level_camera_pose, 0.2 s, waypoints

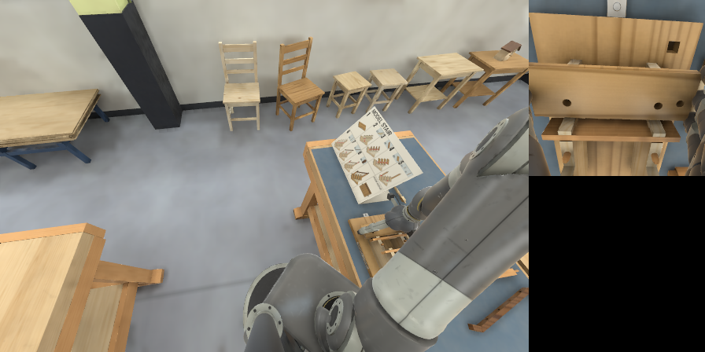R 519 787 233, 2 100 3, 99 -3 15, 152, tips 0 -102 171, 30 94 177, 0 93 176, -30 93 177. Base. Camera 867, 0 84 54, 100 0 0
R630697308502600503599497515152t500500500i500500500m500500500r500500500 B500500500

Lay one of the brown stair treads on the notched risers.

R630698308502600503599497515152t500516507i500493503m500492503r500491503
